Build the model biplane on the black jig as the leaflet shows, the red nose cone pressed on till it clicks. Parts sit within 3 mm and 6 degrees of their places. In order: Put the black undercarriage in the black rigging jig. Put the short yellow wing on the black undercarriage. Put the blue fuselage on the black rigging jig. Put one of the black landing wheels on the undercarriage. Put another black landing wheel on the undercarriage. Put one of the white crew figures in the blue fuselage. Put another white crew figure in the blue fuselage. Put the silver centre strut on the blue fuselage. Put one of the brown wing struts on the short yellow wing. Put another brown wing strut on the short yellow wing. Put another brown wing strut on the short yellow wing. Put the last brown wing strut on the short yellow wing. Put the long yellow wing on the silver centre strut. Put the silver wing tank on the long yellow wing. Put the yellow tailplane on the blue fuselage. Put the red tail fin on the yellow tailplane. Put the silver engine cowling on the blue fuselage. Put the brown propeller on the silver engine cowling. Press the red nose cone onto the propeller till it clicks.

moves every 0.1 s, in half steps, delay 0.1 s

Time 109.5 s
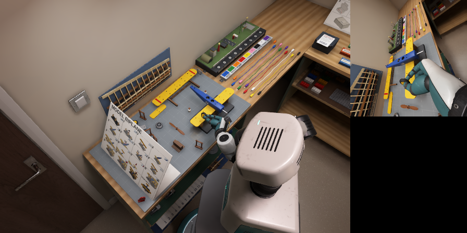C555 R527764431427524564568540562000t515538624i516557625m507545563r490543556l478542551e618724386

hold
hold
hold
R497498496
hold
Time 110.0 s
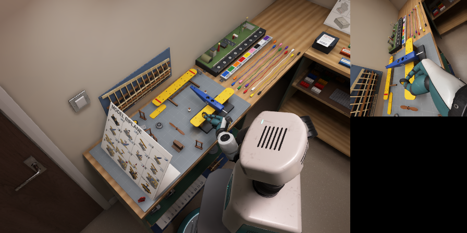C555 R527764431427524564568540562000t515538624i516557625m507545563r490543556l478542551e618724386

hold
R498498498
hold
R498498498502500498500
R504498497505500495500
R512498498510500490500
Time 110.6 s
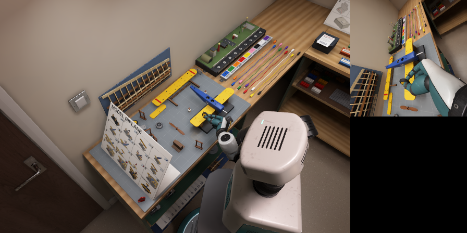C555 R527764432427524564568540562000t515538624i516557625m507545563r490543556l478542551e618724386

R520498496514498485500
R526500497516498479500
R530508498520498476500
R530524498522498476500
R528540499521498480500
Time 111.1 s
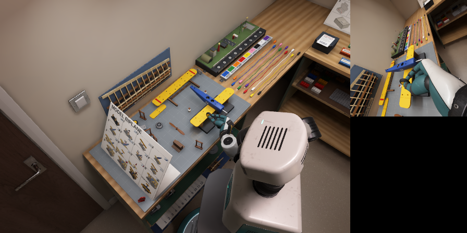C555 R534765432430526567572520567000t515538624i516557625m507545563r490543556l478542551e621724381

R518558501516500485500
R511574502510500490500t503515495
R503578506505500493500
R498570513503500495500
R495550517
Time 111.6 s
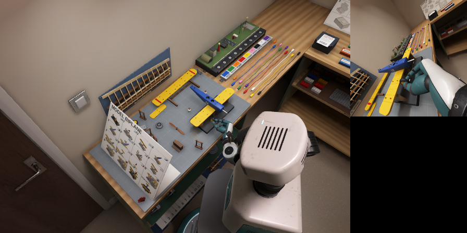C555 R538781433433526569573505568000t515538624i516557625m507545563r490543556l478542551e617734370

R491532520502500498500
R491516518
R492506514
R495500507
hold
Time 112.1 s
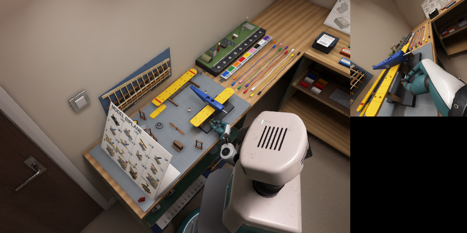C555 R537788437433526570573504568000t515538624i516557625m507545563r490543556l478542551e614737372

hold
R496496499
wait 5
R500498498
R500498500
hold
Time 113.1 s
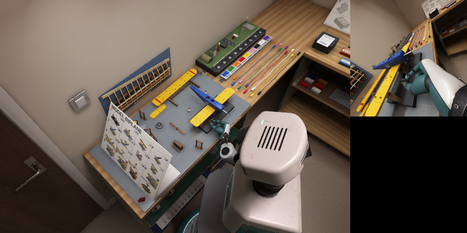C555 R537788438433526570573504568000t515538624i516557625m507545563r490543556l478542551e614737372

hold
hold
R498496502502496498500
R499498504503494495500
R499498506503494495500
R501498504
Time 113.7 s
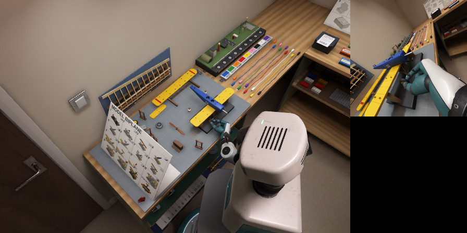C555 R537788439432526568571501571000t515538624i516557625m507545563r490543556l478542551e614736374

hold
R502498502
R503498504
R503498504
R500496502
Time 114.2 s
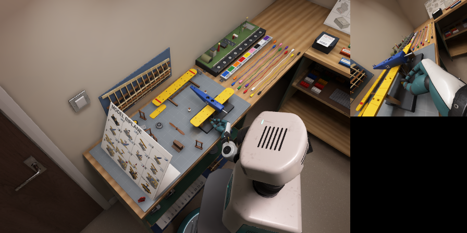C555 R538788440431526568571501571000t515538624i516557625m507545563r490543556l478542551e615735375

R500496502
hold
hold
hold
R502498502
R505498503
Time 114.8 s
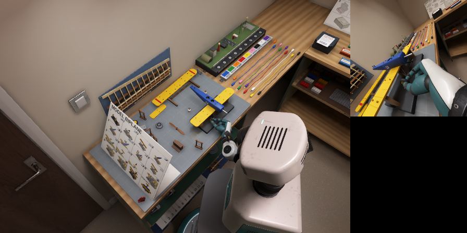C555 R538788440431526568571501571000t515537624i516557625m507545563r490543556l478542551e615734376

R507498507
R505496507
R505496507
R505496505
R503498504
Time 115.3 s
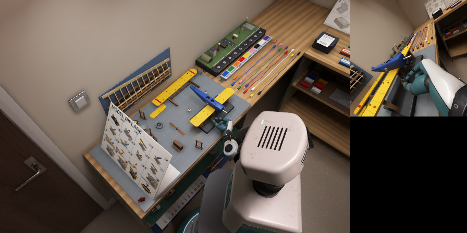C555 R540788442431526568571501571000t515537624i516557625m507545563r490543556l478542551e616732378

Rt502514495i503485495
hold
hold
hold
Rt501511496i501489495
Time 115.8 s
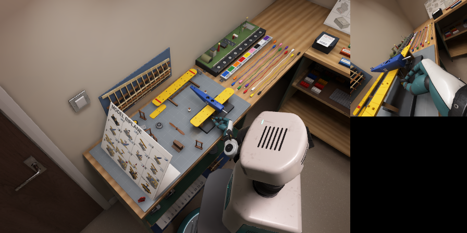C555 R540788442431526568571501571000t515537624i517557626m507545563r490543556l478542551e616732378

Rt500504499i500496499
Rt500499500i500501500
Rt500497500i500503500
Rt500497500i500503500
hold
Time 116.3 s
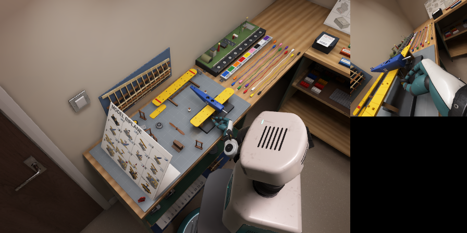C555 R540788442431526568571501571003t515534624i517559626m507545563r490543556l478542551e616732378

R498496498m500500502r500499501l500499501
R501496496i499501500m500499505r501497503l500500503
R506494491m500500506r500498506l500499504
R515490481t500499500m500497505r500499504l501498506
R520488474m500498504r500500503
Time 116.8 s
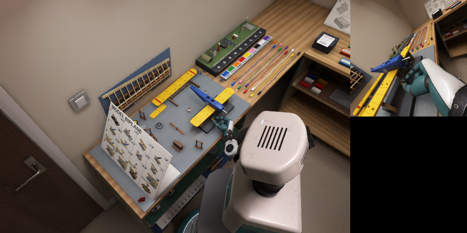C555 R542788441431526568570501571004t515533624i516561626m507544569r490540561l478541555e617731378

R522488474m499500505r500501504l500499502
R517490481i499500500l500500502
R508492488m500501502r500501503
Rm500500501r500500502l501500501
R498498498
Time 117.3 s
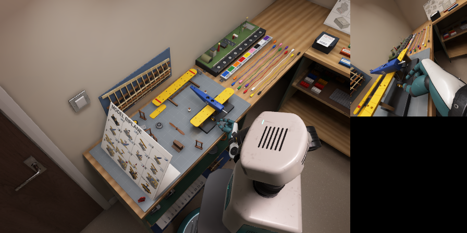C555 R546786437431526568571501571005t515533624i515561626m506543574r490541565l478540559e620728376

Rr500499501l501499501
hold
Rt500499500i500502500
Rt500489502i499513502
Rt500474503i499529502
Rt500463500i499537499
Rt501465497i501531496
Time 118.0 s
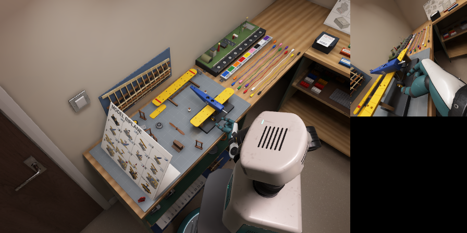C555 R546786437431526568571501571041t515510627i514588628m506543574r490540566l479539560e620728376

Rt500478496
hold
hold
hold
R499494494499500504500t500515501i499488501
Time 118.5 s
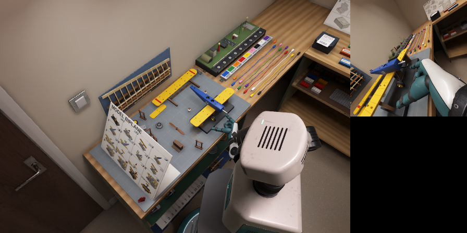C555 R546786437431526568571501571071t515488623i515605624m506543574r490540566l479539560e620728376

R500492490496500511500
R499486484490498522500t500514499i500488500
R492478481487498529500t500509493i500488489
R482472477486496535500t501511486i501487484
R471468475487494537500t501510484i501489484
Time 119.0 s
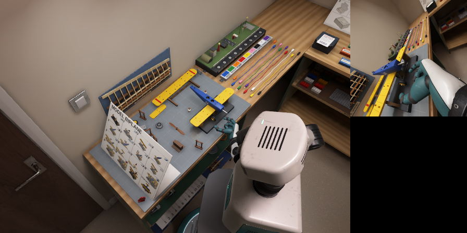C555 R545782434426518565568520571038t515509618i515582616m506543574r490540566l479539560e622724376

R461464475487492539500t500504491i500497493
R453462476487492539500t499501497i499501500
R447460477487492539500t500504499i500498500m500500499r500500499l500500499
R443458478487492539500t500502499i500499499m500501500r500500499
R441454476489490539500t501505499i501495498m500500498r500500498l500501498
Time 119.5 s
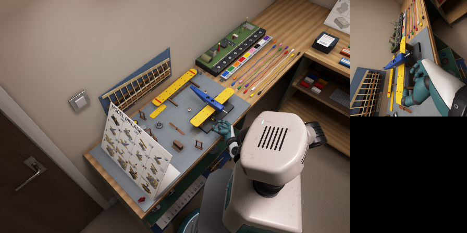C555 R534773428419500559551549571029t516517608i516577609m506543574r490540565l479539559e623722378

R439454477489490539500t500507499i501493498m500500497r500500497l501500497
R439452479488490537500t500508499i501492498r500500497l501500497
R438450481487490539500t500497499i500503500m500500502r500500502l500500502
R440450483489492539500r500500502l500500502
R440450485489492539500l500500503
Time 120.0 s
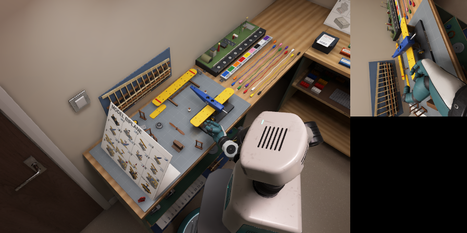C555 R520760423418478554526569567025t516519607i516575608m506543573r490540565l479539559e620725379

R442450484489492539500r500500501
R443450486487492537500
R445452490485492537500
R446452492485492537500
R448454495485494539500
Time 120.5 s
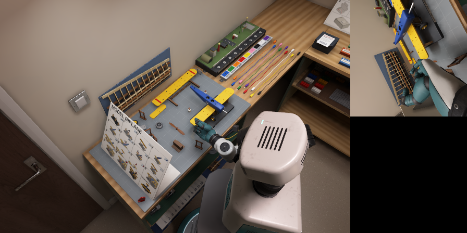C555 R507748420425459553497581559029t516516607i516577608m506544574r490540566l479539560e615731380

R449456499485496537500
R451460501482496536500
R452464505482496536500
R453468509480498536500
R456474514478500535500
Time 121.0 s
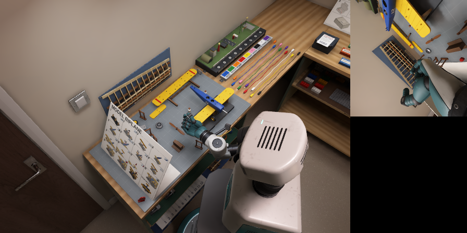C555 R496738421439446558469583546029t516516607i516577608m506544574r490540566l479539560e607740380

R456480516476500533500
R457486520476500533500
R458490524475502531500
R460496526473502529500
R460502528471502528500
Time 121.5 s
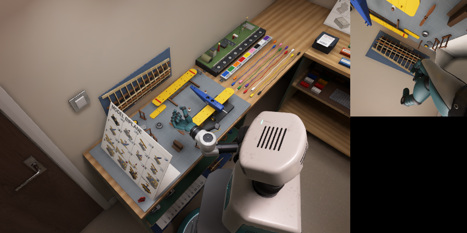C555 R487735428455445570447580528029t516516607i516577608m506544574r490540566l479539560e596749380

R461508530469504528500
R459514532468506526500
R463518531470506524500
R475512521481502516500
hold
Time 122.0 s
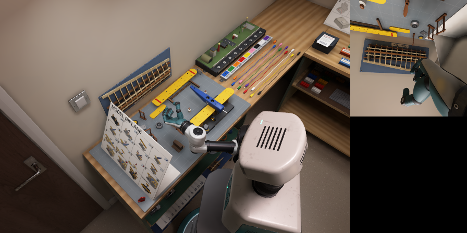C555 R479739436468456584431572512029t516516607i516577608m506544574r490540566l479539560e585754381

hold
R499496496
hold
R489504504492502503500
R475516519480504512500
